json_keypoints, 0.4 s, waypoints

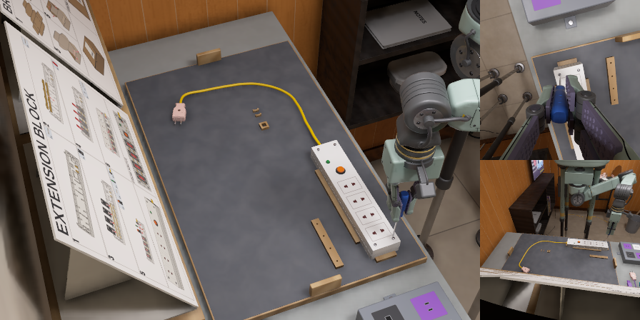R 519 250 156, 0 3 -100, 99 -17 -1, 14. Base. Camera 972 861 1124, -17 -63 -76, -96 28 -2
{"arm": {"points": [519.8, 246.3, 275.9, 502.9, 253.0, 156.1, 535.9, 247.3, 155.9]}, "base": [0.0, 0.0, 0.000]}

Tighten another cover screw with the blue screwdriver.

{"arm": {"points": [517.4, 246.9, 272.9, 504.4, 251.9, 153.1, 529.5, 249.5, 152.9]}, "base": [0.1, 0.0, 0.000]}
